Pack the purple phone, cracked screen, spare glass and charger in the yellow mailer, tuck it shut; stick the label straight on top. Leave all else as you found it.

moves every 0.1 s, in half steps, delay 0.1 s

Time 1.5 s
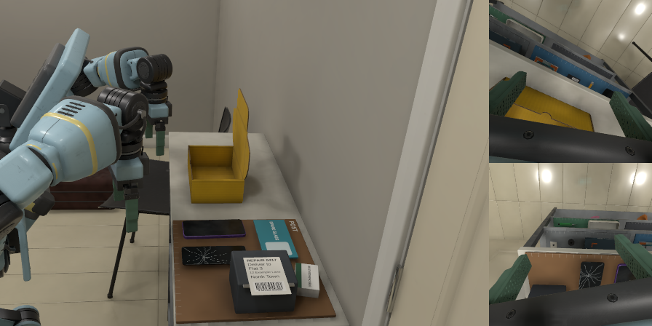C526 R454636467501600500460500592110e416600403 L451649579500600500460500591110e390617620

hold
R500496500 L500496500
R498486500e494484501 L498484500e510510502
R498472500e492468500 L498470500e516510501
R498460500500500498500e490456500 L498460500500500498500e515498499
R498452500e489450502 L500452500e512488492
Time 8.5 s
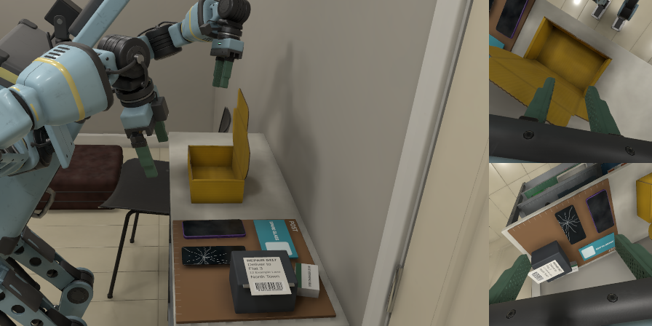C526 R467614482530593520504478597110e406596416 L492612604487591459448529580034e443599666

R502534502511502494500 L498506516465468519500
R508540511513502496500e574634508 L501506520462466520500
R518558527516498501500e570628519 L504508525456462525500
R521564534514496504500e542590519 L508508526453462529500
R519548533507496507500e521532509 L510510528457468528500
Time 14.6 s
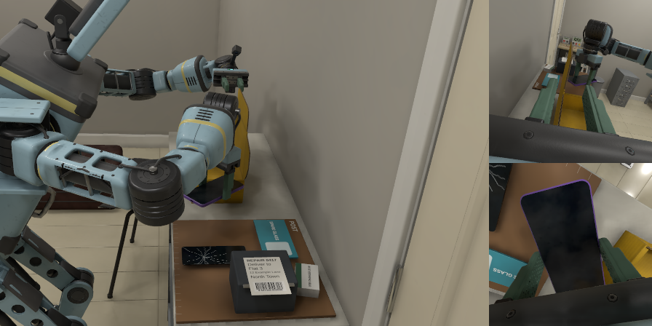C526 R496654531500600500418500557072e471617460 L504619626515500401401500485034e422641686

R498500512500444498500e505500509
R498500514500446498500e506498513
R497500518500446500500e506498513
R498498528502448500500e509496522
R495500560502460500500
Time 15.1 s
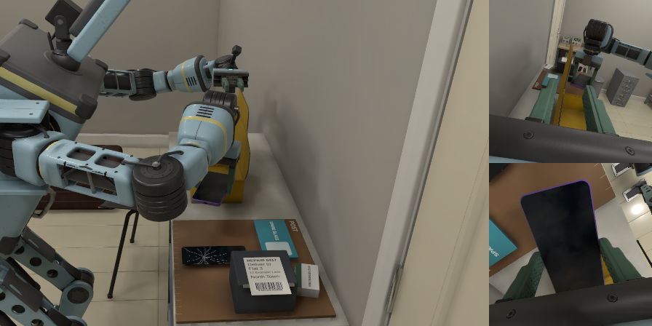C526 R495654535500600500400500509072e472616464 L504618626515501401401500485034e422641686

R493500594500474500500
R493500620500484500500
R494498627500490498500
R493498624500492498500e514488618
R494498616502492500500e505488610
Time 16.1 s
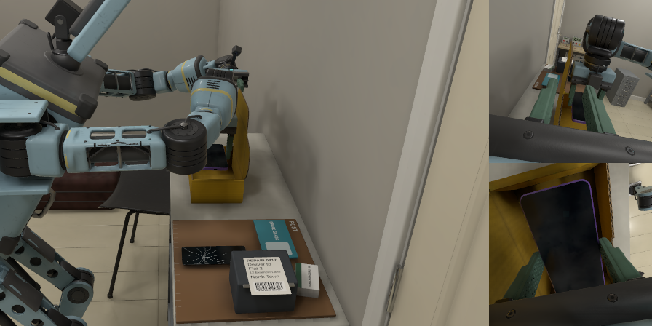C526 R492654580500600500401500485072e478614505 L504619626515500401401500485034e422641686

hold
R501514508
R499532516
R501556522
R503570521
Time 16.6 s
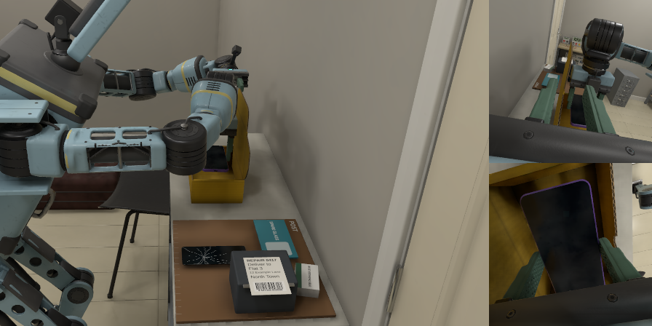C526 R492659583500600500401500485072e478618508 L504619626515501401401500485034e422641686

R500570512
R499560504
R500546500e499518496
R500532500
R500516500
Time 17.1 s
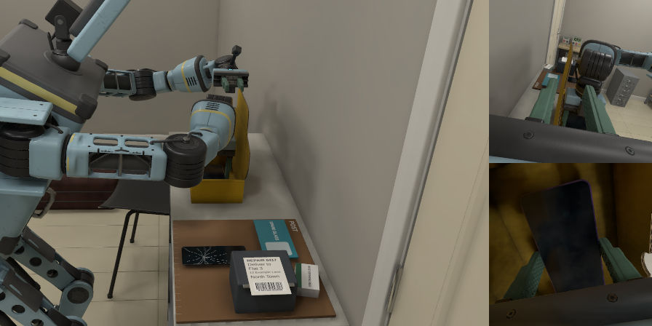C526 R493675585500600500401500485072e478625509 L504619626515501401401500485034e422641686

R500506500500498500510
hold
hold
hold
hold
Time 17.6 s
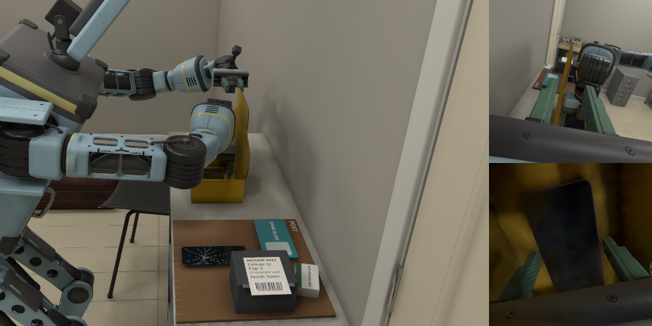C526 R493676585500600500401500484082e478626509 L504619626515500401401500485034e422641686

hold
R498480500
R499456494
R500430474
R502416448500502500500
R504420426500506500500
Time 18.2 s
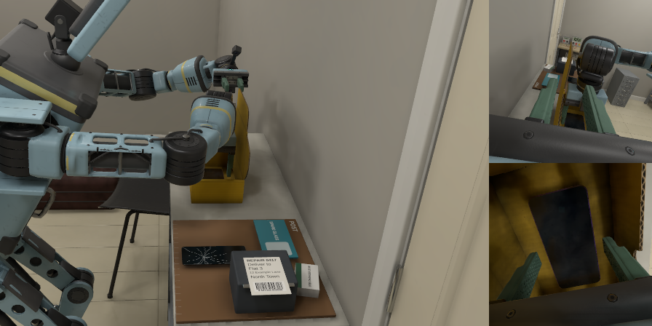C526 R493665581500600500401500485082e479620503 L504619626515500401401500485034e422641686

R500436413500514500500e503466419
R495462406498532502500e498478411
R493484406498548502500e492494408
R495498404498554502500e488506411
R497502402498556502500e482506410
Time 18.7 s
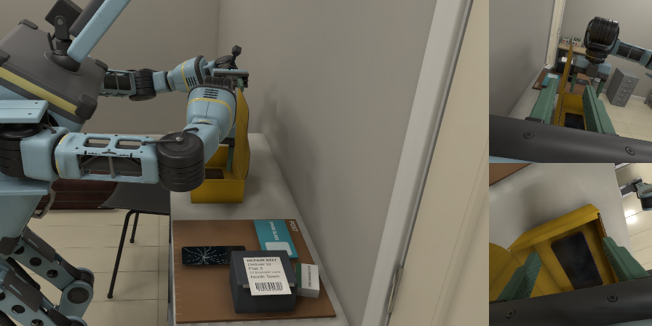C526 R492654557501600501401501512082e477615480 L504619626515500401401500485034e422641686

R503504403498556502500e476502409
R509502404500554502508
R513500403498556502500
R515502403498556502500
R515500403498554500500
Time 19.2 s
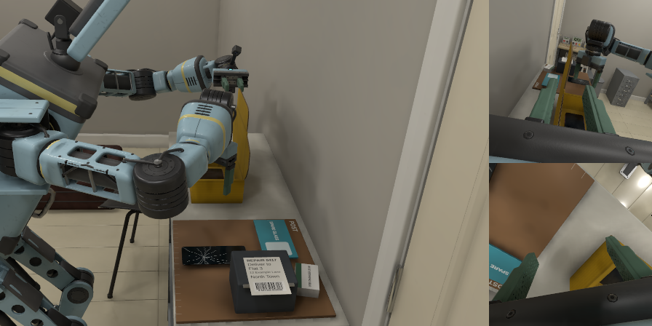C526 R494654531500600500420500560090e469617457 L504619626515500401401500485034e422641686

R515500403498554500500
R516500401498556500500e454496434
R516500401500556500500e449492435
R515500407500552500500
R513502415500548502500
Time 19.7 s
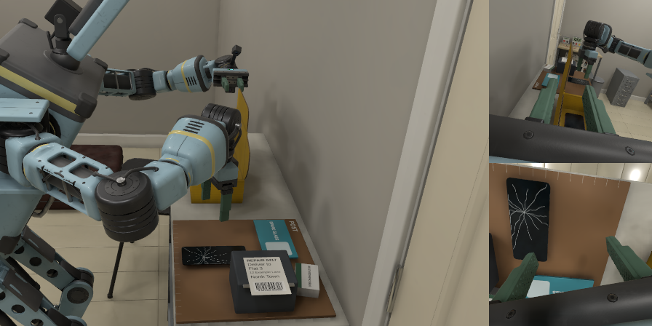C526 R498654505501600501461500592090e456616439 L504619626515500401401500485034e422641686

R511500433498538502500
R507500453498526500500
R503500478500512500500
R501500494500504500500
hold
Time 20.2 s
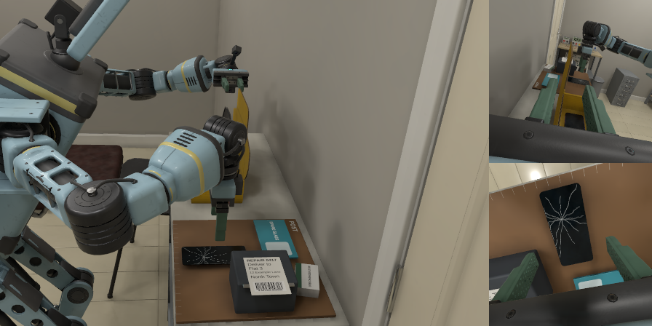C526 R500654492500600501485499599090e451617433 L504619626515500401401500485034e422641686

hold
R500516500
R500534500
R498554500500498500500
R496566499
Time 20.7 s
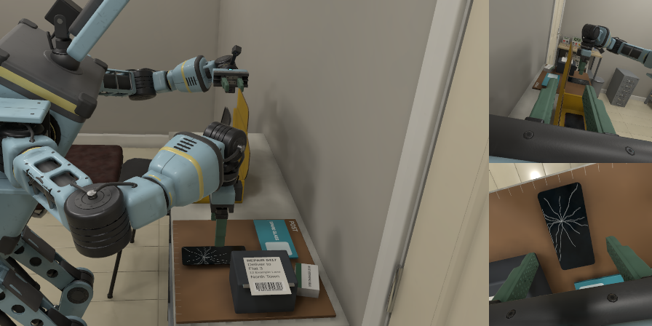C526 R500661492500600500485500599090e450619433 L504619626515500401401500485034e422641686

R496560499
R498548502500500500497
R500538502
R500534500500500500497
R500518500
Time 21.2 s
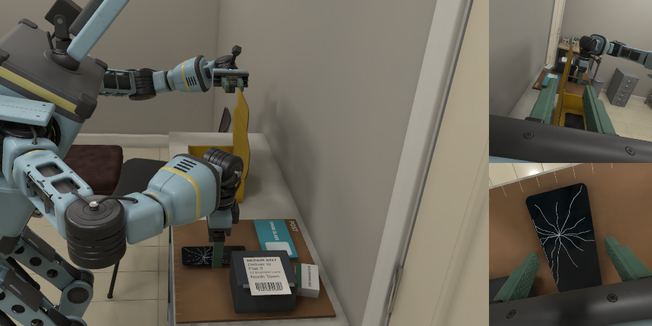C526 R499674492500600500485500599084e449624432 L504619626515500401401500485034e422641686

R498506500500500500497
R500500500
R500500500500500500497
hold
R500500500500500500497
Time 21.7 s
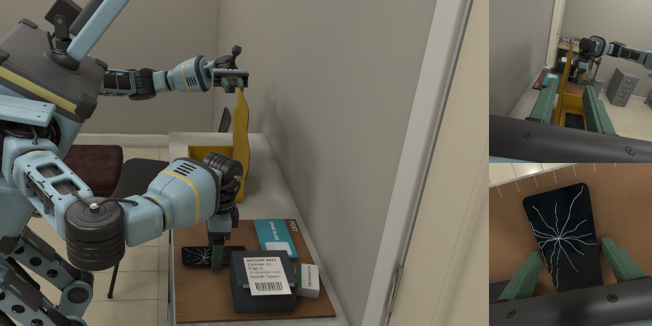C526 R499675492500600500485500599078e449624432 L504619626515500401401500485034e422641686

hold
R500500500500500500497
hold
R500500500500500500497
hold
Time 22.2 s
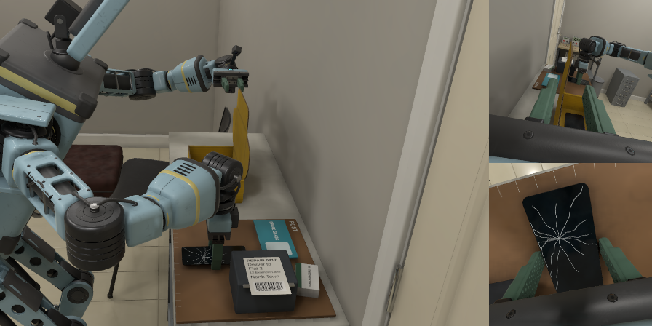C526 R499675492500600500485500599069e449624432 L504619626515500401401500485034e422641686

R500500500500500500497
hold
R500500500500500500497
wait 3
R501478508e506486503
R499454522
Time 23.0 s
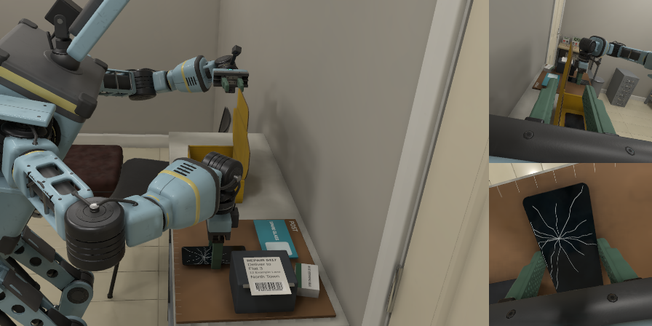C526 R499673492500600500485500599067e450623432 L504619626515501401401500485034e422641686

R498428540
R497416556500496500500
R495430572500478500500
R493458582500460500500
R492480592500448500500e549488560
